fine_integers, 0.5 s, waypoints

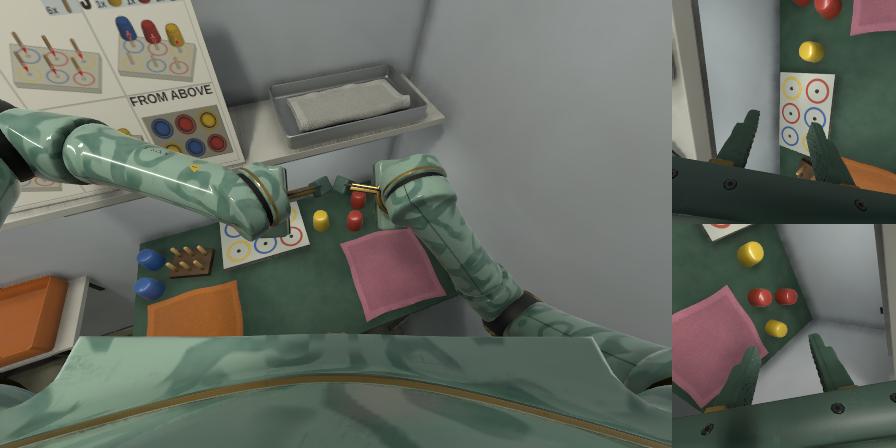R 404 -87 349, 60 5 -80, 80 7 60, 51. L 388 108 352, 60 5 -80, -80 -5 -60, 50. Base. Head 0 58. Camera 90 0 747, 53 0 -85, 0 -100 0
40383,-8657,34901,17840,19382,6484,5078,38763,10839,35157,-19045,17778,-5871,4990,0,0,0,6,10123

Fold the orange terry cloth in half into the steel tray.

31040,-4257,20807,23925,18717,1250,5078,35993,14803,21039,-18501,24244,-1592,4918,-7,-6,-2,3,10123
